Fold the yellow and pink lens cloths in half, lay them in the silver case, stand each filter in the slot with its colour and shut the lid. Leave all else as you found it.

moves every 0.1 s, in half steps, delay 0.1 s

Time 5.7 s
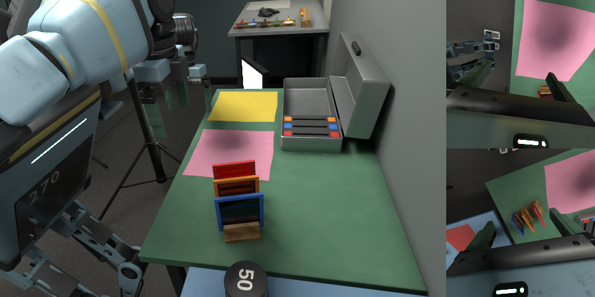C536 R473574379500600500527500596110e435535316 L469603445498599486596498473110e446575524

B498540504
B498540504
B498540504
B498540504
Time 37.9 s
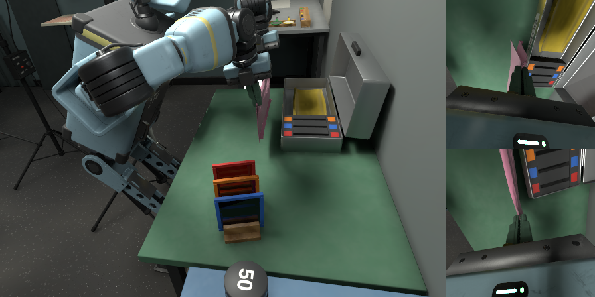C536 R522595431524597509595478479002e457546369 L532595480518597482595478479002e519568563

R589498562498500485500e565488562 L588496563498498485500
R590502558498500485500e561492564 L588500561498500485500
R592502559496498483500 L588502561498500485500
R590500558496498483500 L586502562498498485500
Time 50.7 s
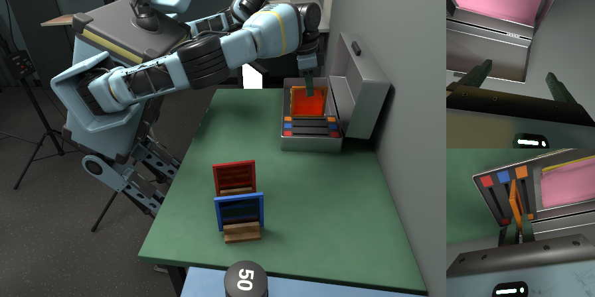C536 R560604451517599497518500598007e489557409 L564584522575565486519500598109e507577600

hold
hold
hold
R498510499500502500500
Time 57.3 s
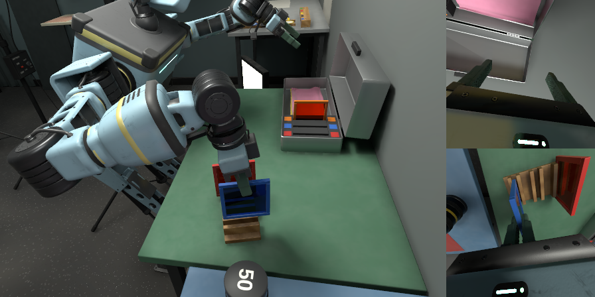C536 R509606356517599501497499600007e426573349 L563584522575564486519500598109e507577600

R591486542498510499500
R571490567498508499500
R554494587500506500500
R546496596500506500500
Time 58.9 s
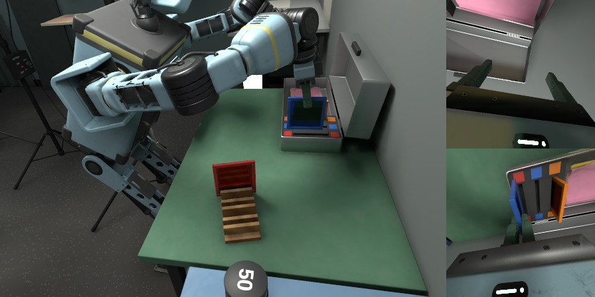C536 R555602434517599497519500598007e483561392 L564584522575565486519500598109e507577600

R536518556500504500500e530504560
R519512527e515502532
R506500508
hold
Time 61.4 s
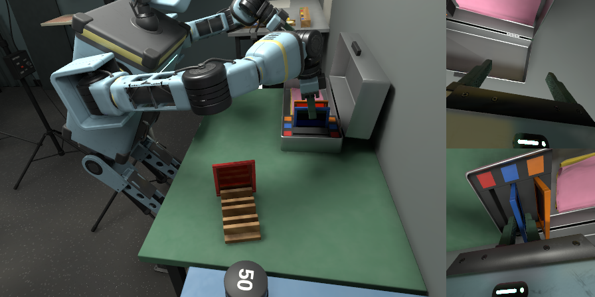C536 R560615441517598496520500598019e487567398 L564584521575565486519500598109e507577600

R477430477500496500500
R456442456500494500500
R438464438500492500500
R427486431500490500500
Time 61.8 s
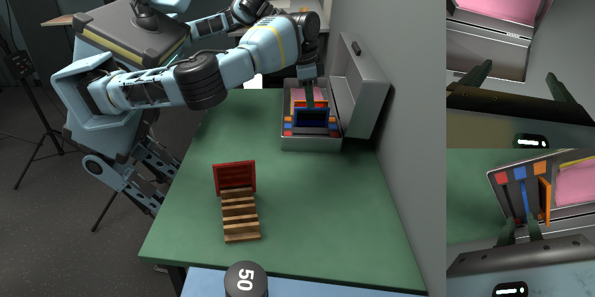C536 R553604435518598497517500599025e481562388 L564584522575565485519500598109e507577600

R424496429500490500500
R426496427500490503500
R426496427500490503500
R424498426500490500500e419502429
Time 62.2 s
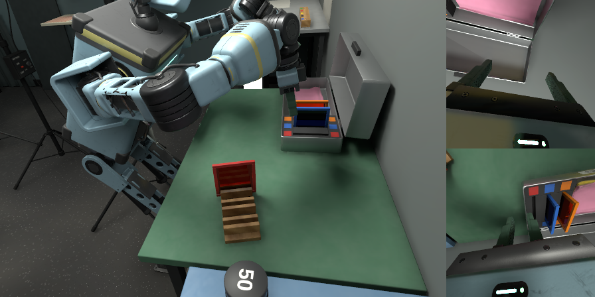C536 R537602419518598498509500600025e466564370 L564584522575565485519500598109e507577600

R423498427500490500500e416508435
R423496427500490503500e418512445
R426498427500490503500e416514450
R426500427499490502500e413516456
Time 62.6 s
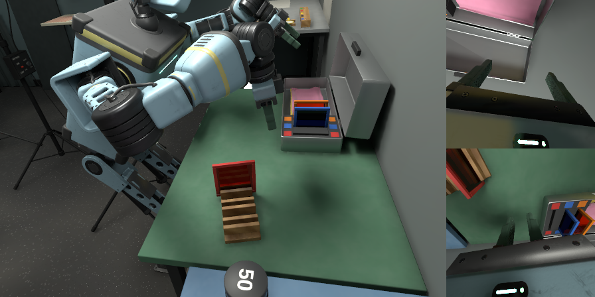C536 R520601403518598500501500600025e447566357 L564584521575565485519500598109e507577600

R426510427499492502500e411522462
R429520433500492500500e409526468
R441522443500492500500e419520477
R456518456e441518486
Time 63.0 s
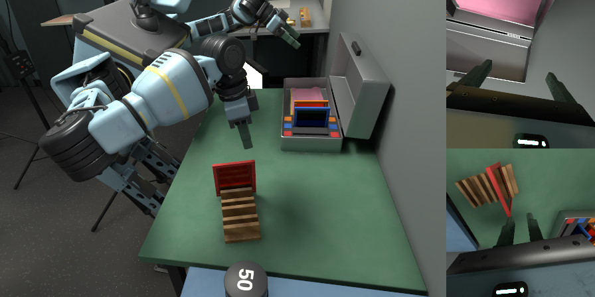C536 R504604387518598501495500600025e428571350 L564584521575565485519500598109e507577600

R476510476500498503500e468510494
hold
hold
hold
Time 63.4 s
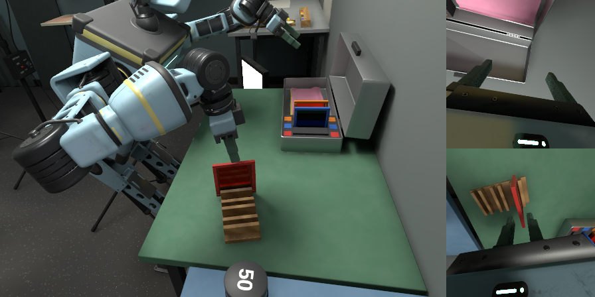C536 R500606383517599502493500600025e424572349 L564584522575565486519500598109e507577600

R498522499500502500492
R497544497500504500500
R498552499500504500500
R500546500
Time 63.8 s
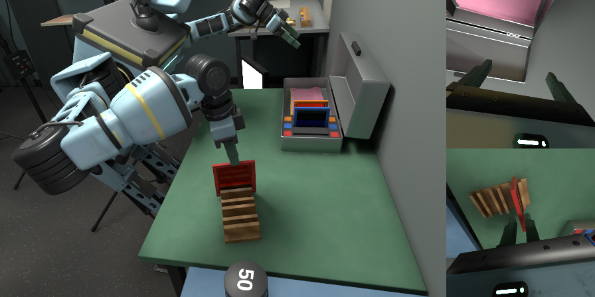C536 R499613383517599501495500600017e422574348 L564584521575565486519500598109e507577600

R499528502
hold
R500500500
R501500498500500500482
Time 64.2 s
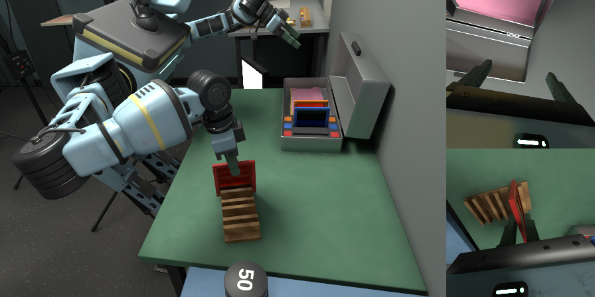C536 R499617383517599501495500600017e422575348 L564584522575565486519500598109e507577600

hold
R500500500
hold
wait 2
R500466500
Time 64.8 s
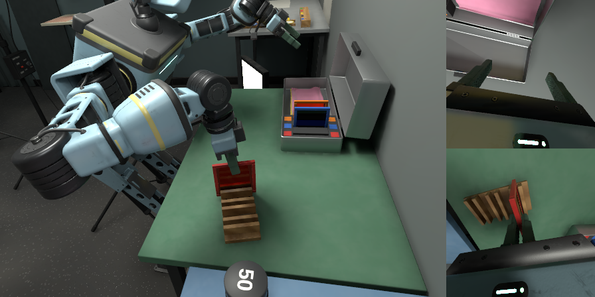C536 R499617383517599501495500600007e422575348 L564584521575565486519500598109e507577600

R508436499500502500500
R544440504500506500500
R580458509500508500500e581470520
R598476522500510500500
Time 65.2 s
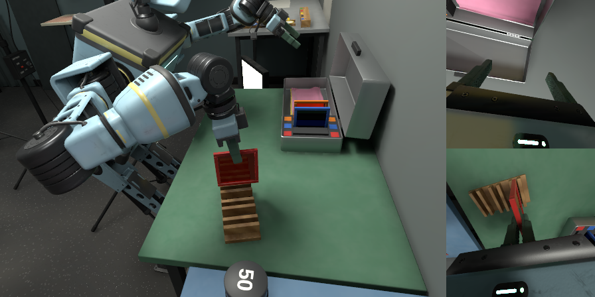C536 R505606383517599501498499600007e432570351 L563584522575564486519500598109e507577600

R599484539498512499500
R586492562498512499500
R576492580501510498500
R570494587501510498500
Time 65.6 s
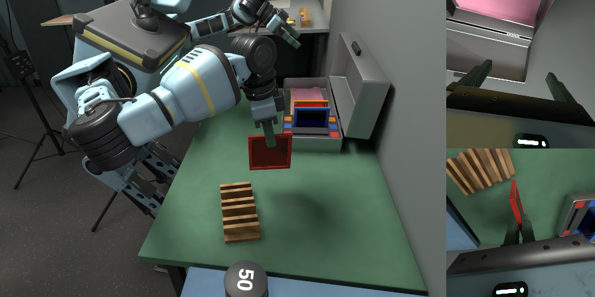C536 R525603394517599499506500600007e453566360 L564584521575565486519500598109e507577600

R568494589500510500500e581478560
R568494589500510500500
R568492589498508499500
R570500585498508499500
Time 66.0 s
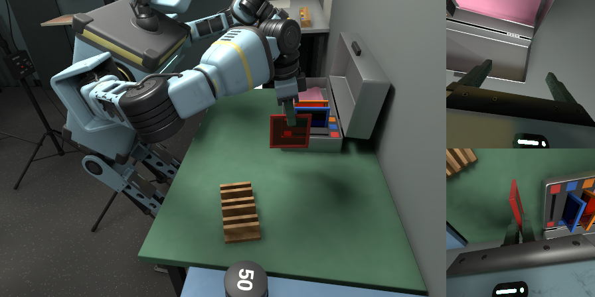C536 R541602413516599498514500599007e471562375 L564584522575565486519500598109e507577600

R572508579501508498500
R564516561501508498500
R550518543
R528512522
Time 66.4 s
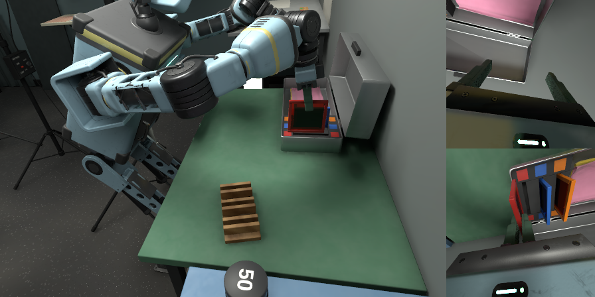C536 R555604429516599497520500598007e483563391 L564584522575565486519500598109e507577600

hold
hold
R498498499500502500500
hold
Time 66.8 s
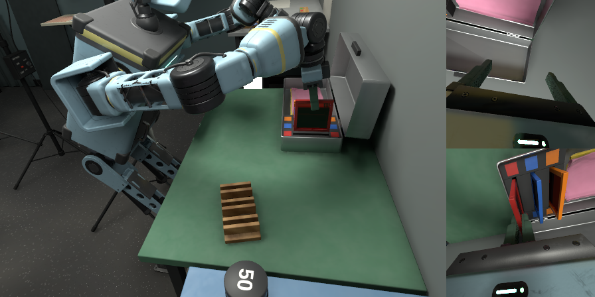C536 R557605430517598497520500598007e483563392 L564584521575565486519500598109e507577600

hold
R503512500500498500500
R504524498
R503530500
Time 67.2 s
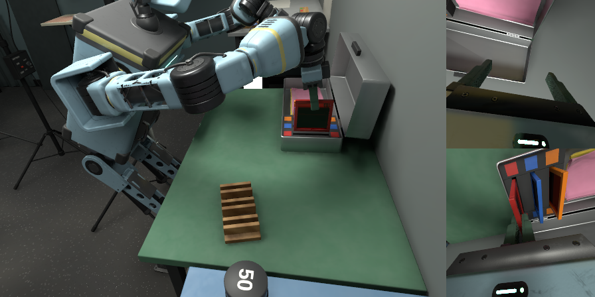C536 R558607430517599497520500598007e484564392 L564584522575565486519500598109e507577600

R500524500
R500520500
R501516498
hold
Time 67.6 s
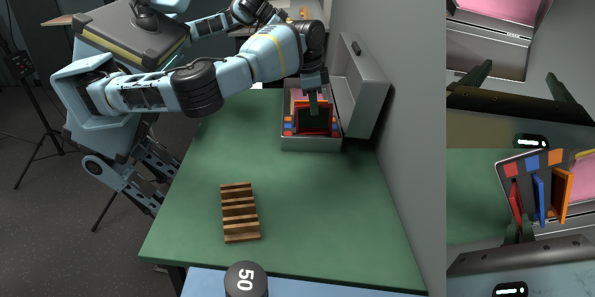C536 R558609431518598496520500598008e484566391 L563584522575564486519500598109e507577600

hold
R503498497
R503486497
R501484498
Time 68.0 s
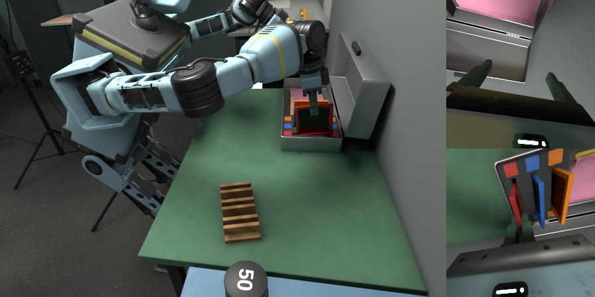C536 R558609430517598497520500598007e484565392 L564584522575565486519500598109e507577600

R499490502
R499496502
hold
hold
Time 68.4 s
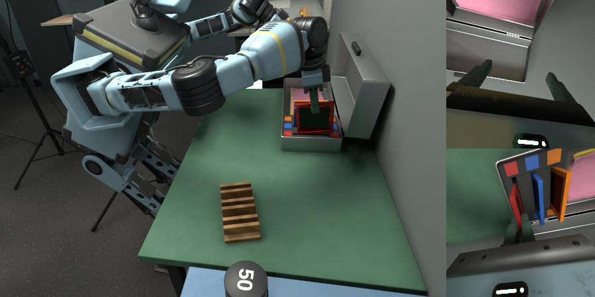C536 R558607430517599497520500598007e484564392 L564584522575565486519500598109e507577600

R497502500502500507500
R496502502502500513500
R497506503502500513500
R497508503502500510500
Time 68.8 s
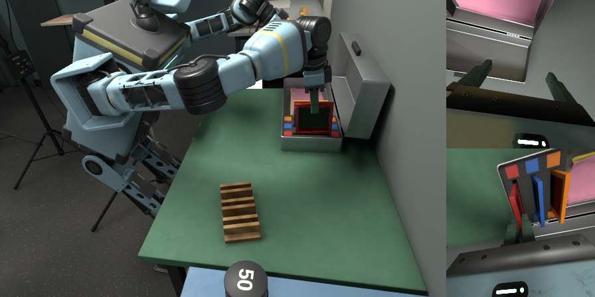C536 R557608431510599498520500598007e485565395 L564584522575565486519500598109e507577600

R497512500
R497516500500498503500
R498518499
R501516498500500503500
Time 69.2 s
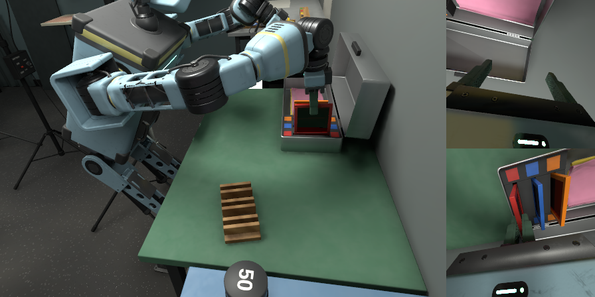C536 R557609431508600498519500598008e486565395 L563584522575564485519500598109e507577600

L503502500
hold
R504512498
R504500498
R501488498
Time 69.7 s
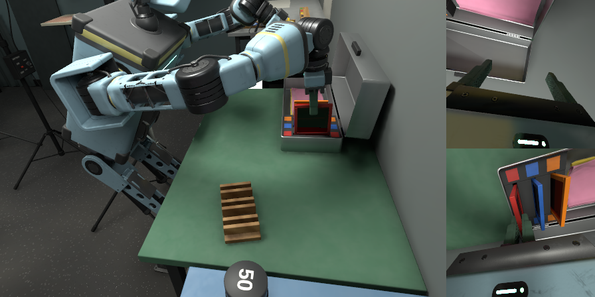C536 R557609431508600498519500598007e486565395 L563584522575565486519500598109e507577600

R500486500
hold
R500498500
hold
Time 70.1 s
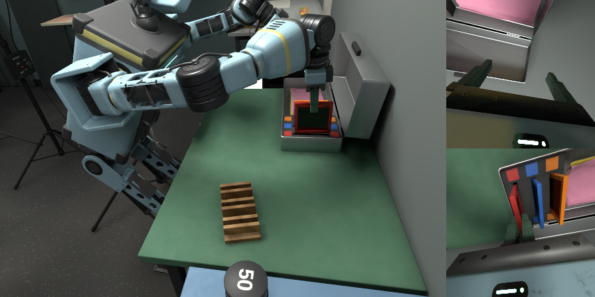C536 R557607431507600498519500598007e486565396 L563584522575565486519500598109e507577600

hold
hold
R500504500502500504500
R498510499502500507500
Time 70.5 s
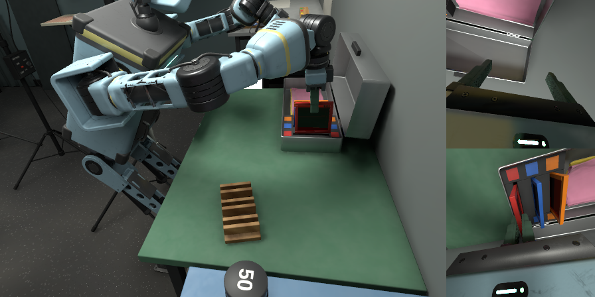C536 R557607431506600499519500598007e486565396 L563584522575565486519500598109e507577600

R500516500
R500518500
R500514500
hold
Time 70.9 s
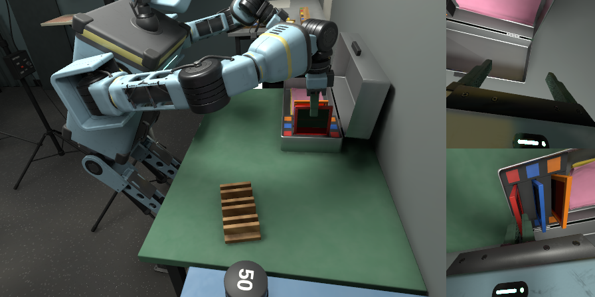C536 R557611431504600499519500598007e487566396 L564584521575565486519500598109e507577600

hold
R500514500
R500528500
R501534498
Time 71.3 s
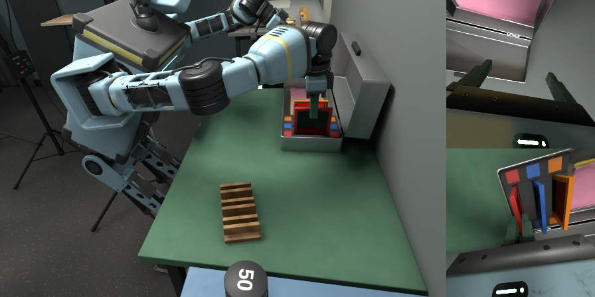C536 R557614431504600499519500598007e487568396 L563584522575565486519500598109e507577600

R500530500500500500512
R500518500
R500506500
hold
